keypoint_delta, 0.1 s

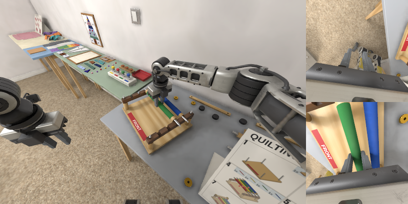R 33 412 402, 0 100 0, 84 0 54, 25. L -310 349 158, 0 100 0, 96 0 29, 32. Base. Head 0 45. Camera 523, 0 71 71, 100 0 0

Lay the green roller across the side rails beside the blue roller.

R501509500520500513478500486 L500500500 B500500500
